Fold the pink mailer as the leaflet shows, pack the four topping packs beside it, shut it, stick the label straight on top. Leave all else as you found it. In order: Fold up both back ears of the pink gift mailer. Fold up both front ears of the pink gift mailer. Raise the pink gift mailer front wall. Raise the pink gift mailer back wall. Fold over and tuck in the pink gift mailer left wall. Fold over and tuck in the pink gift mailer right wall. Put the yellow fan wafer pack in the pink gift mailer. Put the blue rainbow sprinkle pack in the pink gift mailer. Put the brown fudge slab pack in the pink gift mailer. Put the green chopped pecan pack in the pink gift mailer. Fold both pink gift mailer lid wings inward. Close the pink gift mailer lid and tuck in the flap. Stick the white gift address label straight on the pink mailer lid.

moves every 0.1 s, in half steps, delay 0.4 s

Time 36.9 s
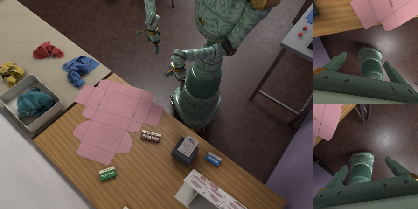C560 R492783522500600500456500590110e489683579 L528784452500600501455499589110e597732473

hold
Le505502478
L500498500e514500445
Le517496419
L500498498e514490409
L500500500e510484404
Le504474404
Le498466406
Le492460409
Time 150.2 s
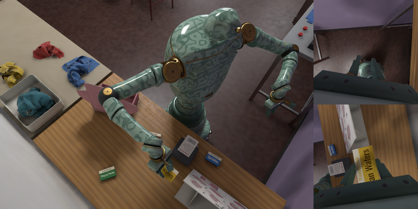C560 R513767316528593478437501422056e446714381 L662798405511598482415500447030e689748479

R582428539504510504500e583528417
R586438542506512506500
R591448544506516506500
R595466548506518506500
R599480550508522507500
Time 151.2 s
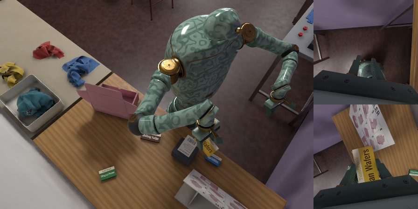C560 R555737337515597481420500440056e480719350 L662798405511598482415500447030e689748479

hold
hold
hold
R500498502
R500498502
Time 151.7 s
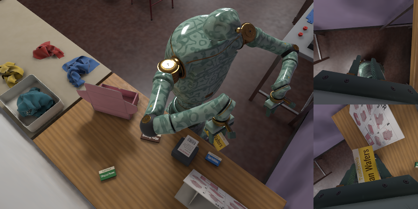C560 R565737343511598483415500447056e494712346 L662798405511598482415500447030e689748479

hold
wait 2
B499500496
B496499489
B493498480
B491498472
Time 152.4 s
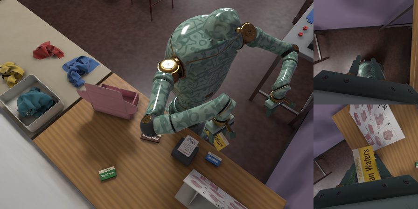C560 R566737343511598483415500447056e494712346 L663798405511598482415500447030e689748479

B488497464
B486497456
B483497449
B481496442
B478495436
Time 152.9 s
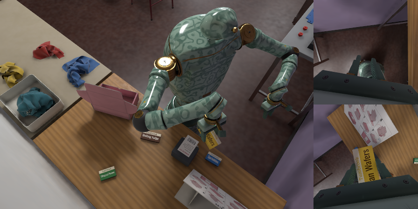C560 R555737345510598482412500452056e486712351 L656798400510598482412500453030e687748474

B477495430
B475495425
B474495421
B472495418
B471495416
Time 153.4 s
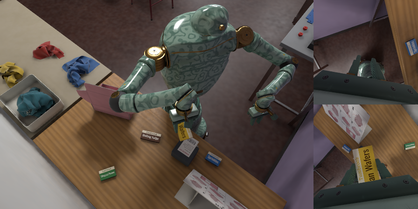C560 R525738355506598480404500471056e459712374 L635798389506598480404500471030e681748456

B471495414
B471495413
B471495413
B471495414
B472495415
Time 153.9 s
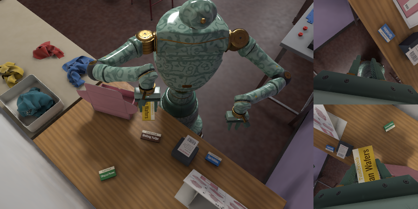C560 R485737380500598480400500500056e429713416 L601798381500598479400500500030e665748433

B472495418
B473495421
B475495425
B477495430
B479496436
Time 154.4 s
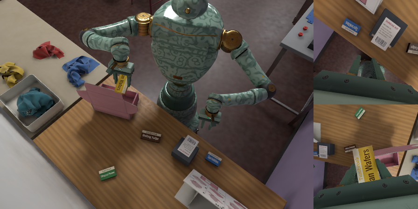C560 R454737418494598480405500530056e411713470 L563798384493598480405500531030e640748413

B481496443
B483496449
B485497456
B488498464
B491498472
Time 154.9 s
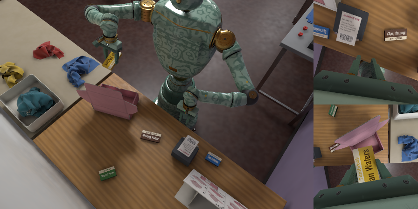C560 R437737455489598483415500553056e409713518 L535798394489598483416500554030e616748403

B494498481
B496499489
hold
hold
hold
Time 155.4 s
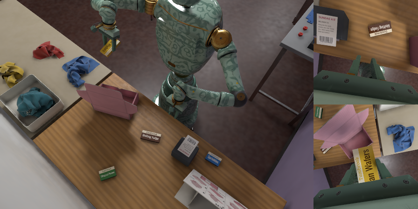C560 R433737476487598484423500564056e414713544 L521798403486598484424500565030e601748400

hold
hold
hold
hold
R494534472494490500500
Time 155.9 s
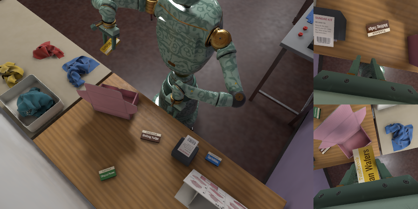C560 R432737478486598485424500565056e415713548 L520798403486598484425500566030e599748400

R488572443490480499500
R484594431488476501500
R484594433486478501500e512614469
R484596439486478503500
R485600445486478505500
R483602453488480507500
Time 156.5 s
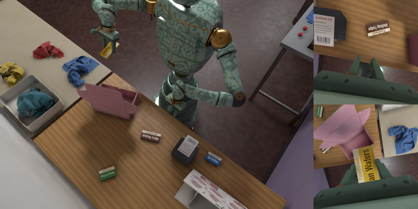C560 R431744473488597481420502560056e414720545 L520798404486598484425500566030e599748400

R483606459490482507500
R482608469490484507500
R483610477491484509500e541586513
R483610481491486511500
R485604483491488511500
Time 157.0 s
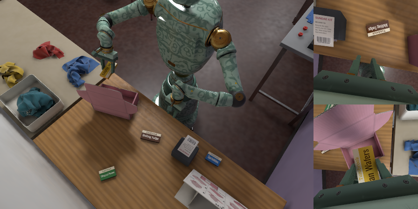C560 R427769457491595469410505543056e419747539 L520798403486598484425500566030e599748400

R489566489493492508500
R496524496498496504500
R500502500
hold
hold
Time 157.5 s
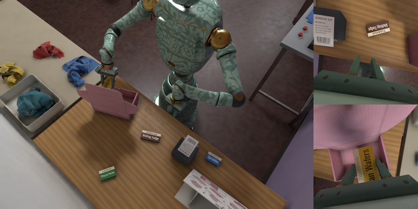C560 R422797451489591461405501530056e429767542 L520798403486598484425500566030e599748400

hold
R500498502
R500498504
hold
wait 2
R497528484
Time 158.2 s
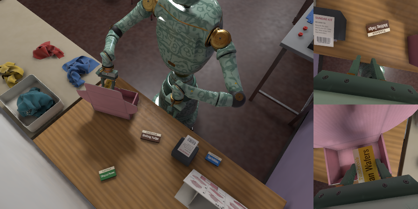C560 R422801450488591460404500529056e430769542 L520798403486598484425500566030e599748400

R492558467
R494574468
R495576478
R499576492
R500574498
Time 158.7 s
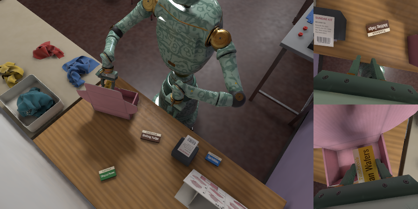C560 R421805449488591460404500528056e431769542 L520798404486598484425500566030e599748400

R500570500
R502564500
R502550502
R502534502498500500516
R500518502
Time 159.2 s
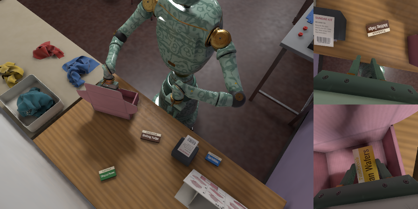C560 R420824444488591460404500529056e437775538 L520798404486598484425500566030e599748400

hold
hold
R502498500
hold
hold
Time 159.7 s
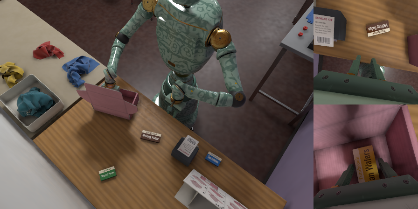C560 R420834445488591459404500529072e440778538 L520798403486598484425500566030e599748400

hold
R502462504 L525496478500516500512
R503424510 L553492455500532498524
R505396516 L568488444500538498500
R507390520 L568490446500538498511
R504386524502500500500 L564490446500540498500
R506394524 L564492446500540498509
R505430514 L566496444500540498500
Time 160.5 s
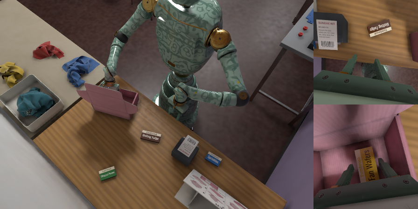C560 R420826445488590459404500529072e438777539 L525798399485598486432500573054e606746401

R502472506 L568500446500540498507
L566504446498540498500
L566508446498538498505
L566512446500538498500
L566518444500540498503
